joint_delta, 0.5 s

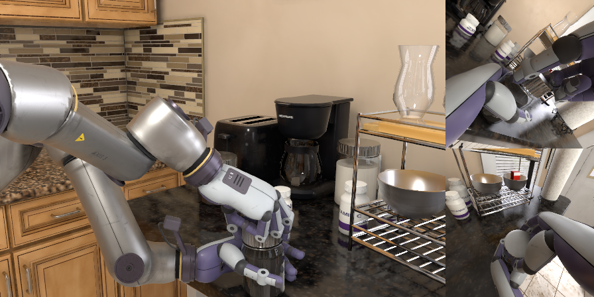R joints -35 29 104 -71 51 135, 587 -45 110, 31 31 -90, 67 -75 -2, 31, tips 9 19 136, 26 94 139, 6 40 89, -11 28 71. L joints -31 49 114 13 -63 63, 616 -78 54, 52 -85 -9, -85 -52 -2, 51, tips 16 -14 139, 26 -93 140, 5 -69 139, -15 -82 133. Camera 253 -624 413, 41 88 -23, 91 -42 0

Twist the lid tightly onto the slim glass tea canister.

R511493518486462493486t502505500i500495500m500499499r500500500 L504497503493506511484t500488500i504500500m499509496r500500500
